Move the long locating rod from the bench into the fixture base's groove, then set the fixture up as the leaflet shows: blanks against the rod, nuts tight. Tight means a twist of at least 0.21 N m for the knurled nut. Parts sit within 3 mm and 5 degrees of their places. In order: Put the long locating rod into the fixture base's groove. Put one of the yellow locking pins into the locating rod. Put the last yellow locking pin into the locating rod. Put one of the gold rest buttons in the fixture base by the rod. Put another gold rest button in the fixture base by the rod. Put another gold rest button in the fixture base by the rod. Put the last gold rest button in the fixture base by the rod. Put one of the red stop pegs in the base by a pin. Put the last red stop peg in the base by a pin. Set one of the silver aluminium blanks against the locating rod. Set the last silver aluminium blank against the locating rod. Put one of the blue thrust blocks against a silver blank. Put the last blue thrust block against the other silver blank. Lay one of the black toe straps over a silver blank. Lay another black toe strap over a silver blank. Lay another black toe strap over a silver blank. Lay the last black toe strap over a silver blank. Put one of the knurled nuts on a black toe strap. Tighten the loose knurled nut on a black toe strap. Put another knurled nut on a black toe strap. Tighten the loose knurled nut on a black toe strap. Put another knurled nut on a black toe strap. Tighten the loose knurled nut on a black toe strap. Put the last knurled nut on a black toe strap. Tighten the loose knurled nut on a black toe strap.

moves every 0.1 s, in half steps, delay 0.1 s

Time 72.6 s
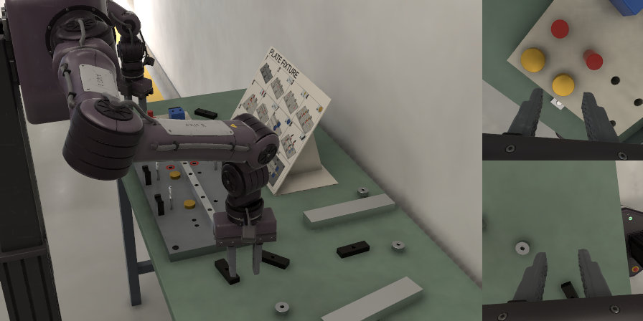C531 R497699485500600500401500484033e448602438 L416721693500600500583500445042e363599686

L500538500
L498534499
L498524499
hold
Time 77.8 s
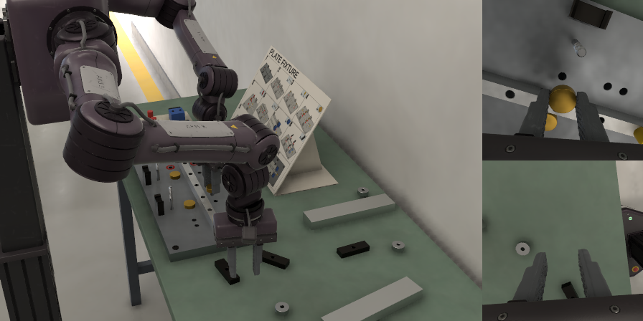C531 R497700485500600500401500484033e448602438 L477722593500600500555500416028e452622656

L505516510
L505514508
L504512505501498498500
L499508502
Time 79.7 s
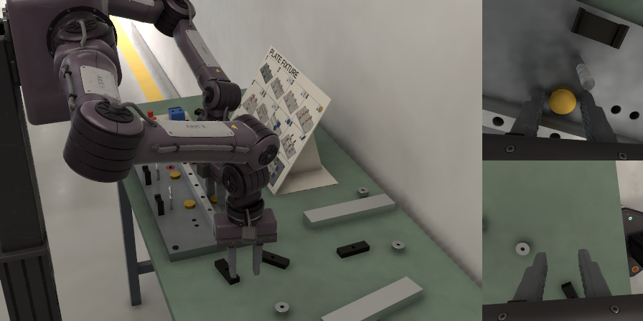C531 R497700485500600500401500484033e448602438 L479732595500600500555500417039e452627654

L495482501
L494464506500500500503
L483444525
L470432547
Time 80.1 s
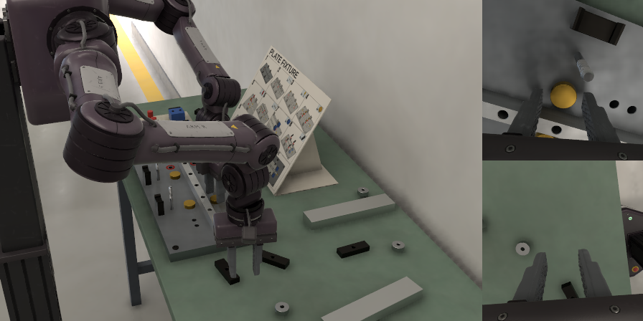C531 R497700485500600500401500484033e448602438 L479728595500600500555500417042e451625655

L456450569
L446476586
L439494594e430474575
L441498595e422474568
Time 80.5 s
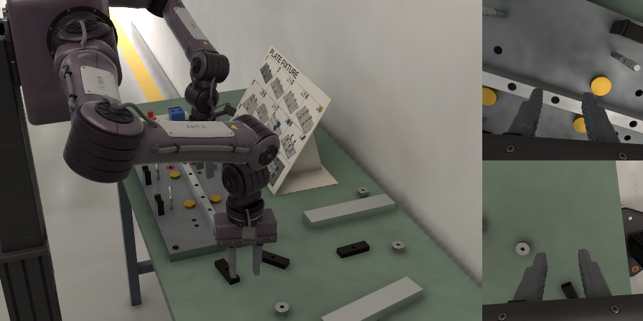C531 R497700485500600500401500484033e448602438 L471718609500600500555500417042e442618670

L441500595e414476563
L440500592
L440500592
L439500594
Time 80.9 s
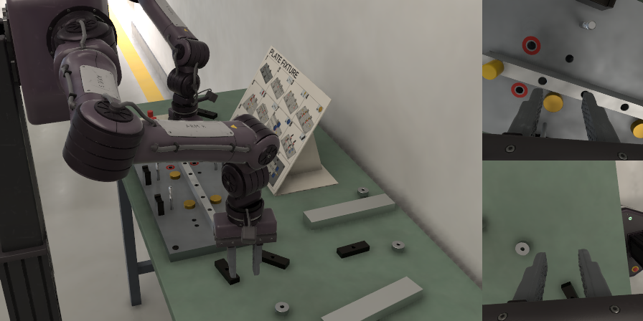C531 R497700485500600500401500484033e448602438 L458718630500600500555500417042e422612685

L439500594500498500500
L439500594
L442500593
L442500593
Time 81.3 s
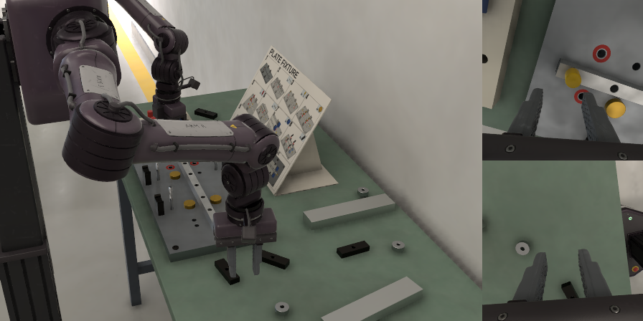C531 R497699485500600500401500484033e448602438 L445717650500600500556500417042e398608692

L440498592
L440498592
L442500593
L442500593
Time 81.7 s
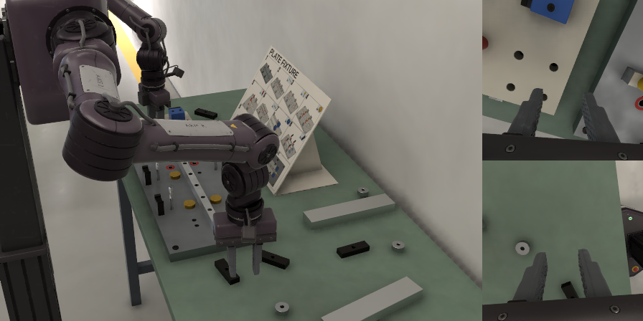C531 R497699485500600500401500484033e448602438 L431717674500600500556500417042e372602689

L443498592
L441498591
Re501500503 L442500589e463496485
L448502583e474498489
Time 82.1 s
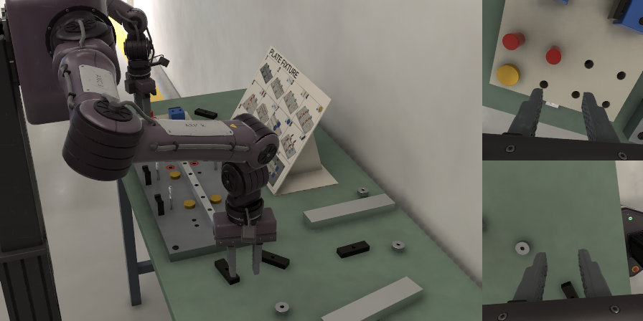C531 R497699485500600500401500484033e448602438 L420717691500600500556500417042e363600686

L463510557500498500500e496502495
L480518530
L494514510
L497504501
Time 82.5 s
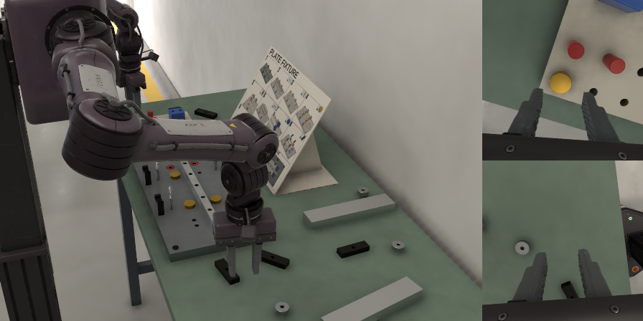C531 R497699485500600500401500484033e448602438 L412720705500600499557499418042e360600685

hold
hold
hold
hold
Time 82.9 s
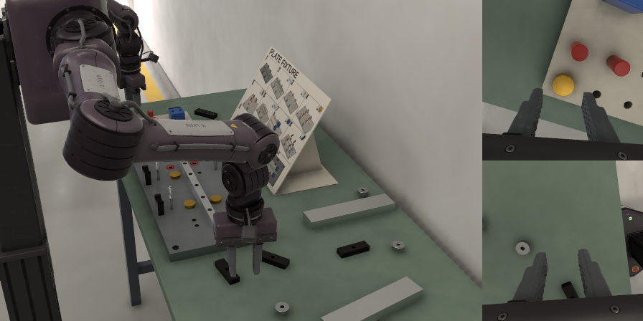C531 R497699485500600500401500484033e448602438 L412720705500600500557500418042e361600685

L498508499
L501520498
L501532498
L499538497
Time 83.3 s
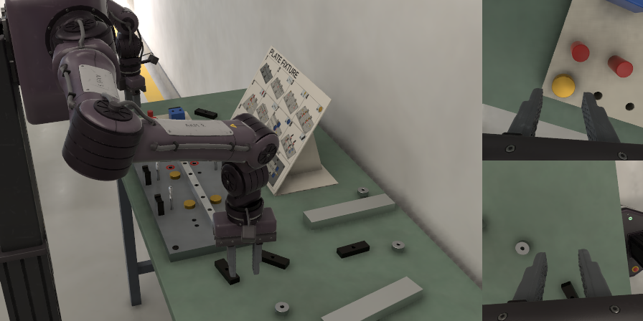C531 R497699485500600500401500484033e448602438 L412724705500600500557500418042e364601687

L498532499
L498522499
L498512499
hold
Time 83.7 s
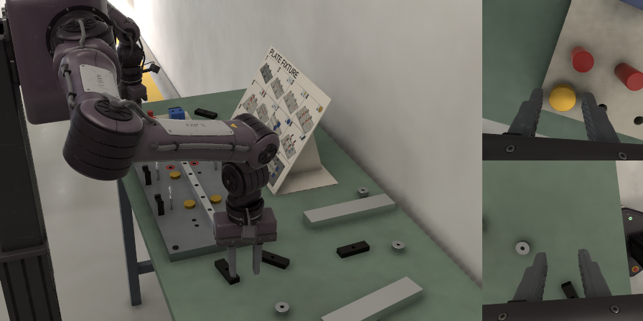C531 R497699485500600500401500484033e448602438 L412730705500600500557500418042e368602688

hold
L498498499502500501460
L498498499502500501460
L499498497500500500460
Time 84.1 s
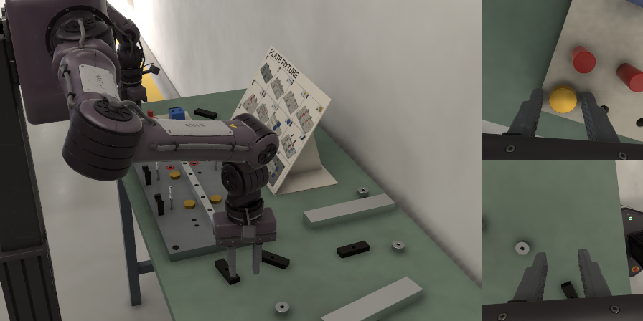C531 R497699485500600500401500484033e448602438 L412730705500600500557500418042e368602688

hold
L498498499501500498467
hold
hold
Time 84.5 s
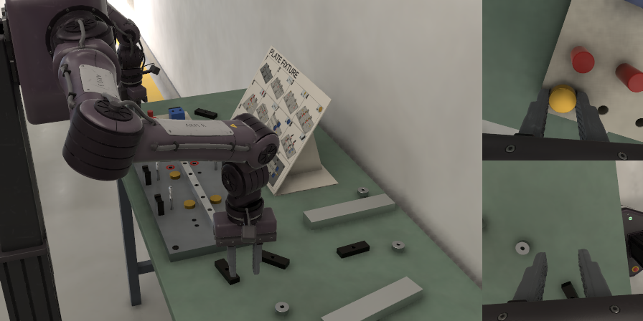C531 R497699485500600500401500484033e448602438 L412730705500600501557500418028e368602688

hold
hold
hold
L498482499
L499464497
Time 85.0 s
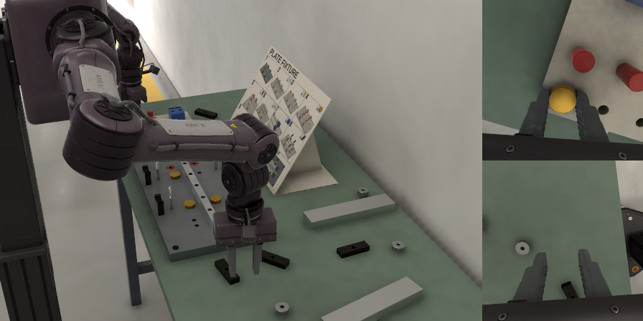C531 R497699485500600500401500484033e448602438 L412730705500600501557500418028e368602688

L503438490
L511424478
L530444453
L551474426499502502500
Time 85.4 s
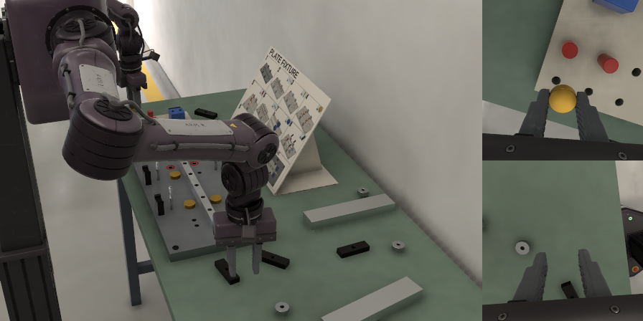C531 R497699485500600500401500484033e448602438 L414717702501600501557500418028e360599685

L561490413
L562494411
L560494412
L558494411
